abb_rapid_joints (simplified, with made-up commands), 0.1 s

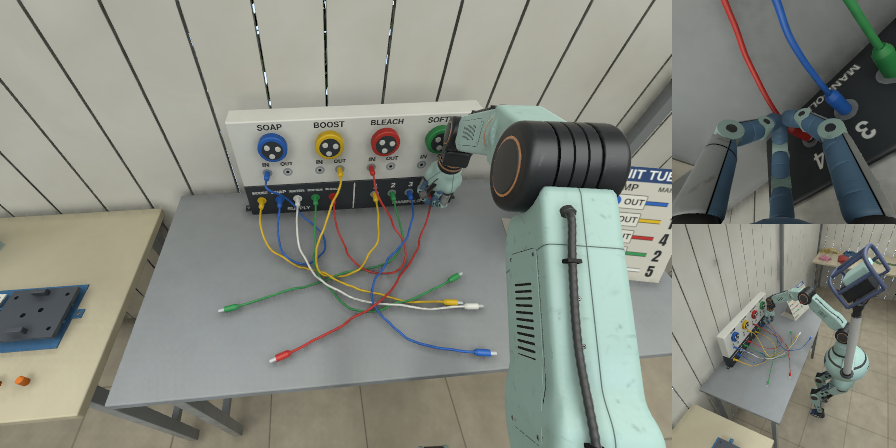R joints 13 47 68 5 46 -25, 649 -139 64, 21 -1 -98, 96 17 20, 2, tips 0 -10 146, 10 0 146, -6 -3 146. Torso joints 278. Base. Head -6 49. Camera 47 202 676, 66 -7 -75, -10 -99 0
MoveAbsJ [12.6,46.7,68.1,5.3,46.0,-25.2], v10, fine, tool0;
g_MoveTo 1.8;
Set_thumb [0.0,-10.5,145.7];
Set_index [10.1,-0.3,145.7];
Set_middle [-5.6,-2.6,146.3];
Set_torso [278.0];
Set_base [0.0,0.0,0.0];
Set_head [-5.8,48.8];

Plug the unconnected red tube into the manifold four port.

MoveAbsJ [12.4,48.1,65.3,5.2,46.8,-24.9], v150, fine, tool0;
g_MoveTo 24.5;
Set_thumb [0.0,11.3,132.3];
Set_index [-18.1,-9.8,124.4];
Set_middle [24.6,-14.4,121.5];
Set_base [0.2,0.0,0.0];
